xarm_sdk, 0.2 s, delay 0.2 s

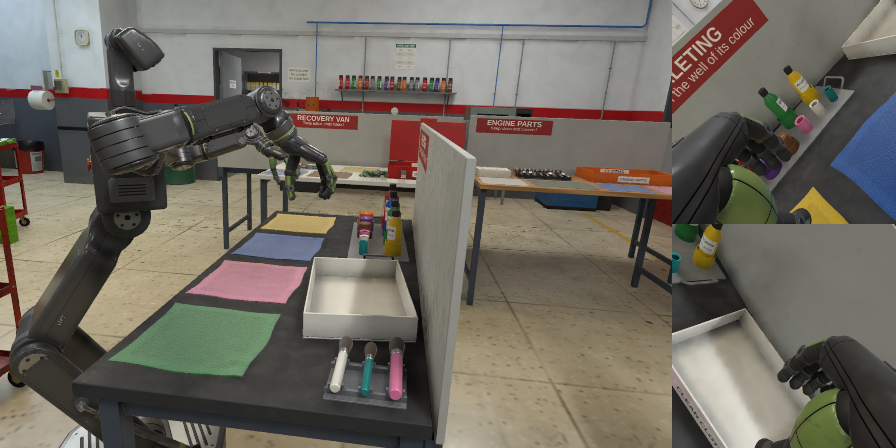R 361 -445 281, 1 -2 -100, 100 -10 2, 58, tips 15 10 124, 21 83 126, 4 84 125, -12 84 122, -27 88 109. L 567 193 204, 17 -26 -95, -51 80 -31, 48, tips 15 -15 125, 21 -79 125, 4 -78 125, -12 -79 121, -28 -81 109. Base. Camera -73 -1372 481, 47 85 -25, 88 -47 4
right.set_servo_cartesian([361.4, -445.4, 281.4, 179.1, 1.2, 84.5])
right.set_gripper_position(515)
right.move_thumb(15.1, 10.0, 124.4)
right.move_index(21.0, 82.7, 125.6)
right.move_middle(4.1, 83.8, 125.4)
right.move_ring(-12.4, 84.4, 121.7)
right.move_little(-27.1, 87.7, 109.3)
left.set_servo_cartesian([567.2, 193.0, 203.7, -161.7, 0.2, -147.6])
left.set_gripper_position(427)
left.move_thumb(15.3, -15.3, 124.5)
left.move_index(20.7, -78.6, 125.4)
left.move_middle(3.7, -78.4, 125.3)
left.move_ring(-12.2, -78.8, 121.3)
left.move_little(-27.6, -81.3, 109.0)
base.move(0.0, 0.0, 0.0)

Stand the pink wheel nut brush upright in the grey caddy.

right.set_servo_cartesian([351.5, -516.4, 255.8, 177.8, 2.8, 78.0])
right.set_gripper_position(368)
right.move_thumb(15.1, 17.1, 124.5)
right.move_index(21.0, 73.1, 125.7)
right.move_middle(4.1, 73.3, 125.4)
right.move_ring(-12.4, 74.1, 121.8)
right.move_little(-27.2, 76.6, 109.4)
left.set_servo_cartesian([567.8, 192.9, 203.3, -161.8, 0.1, -147.6])
left.set_gripper_position(424)
left.move_thumb(15.3, -15.5, 124.5)
left.move_index(20.7, -79.3, 125.5)
left.move_middle(3.5, -78.6, 125.4)
left.move_ring(-12.1, -79.7, 122.0)
left.move_little(-27.5, -81.3, 108.9)
base.move(0.1, -0.1, 0.0)
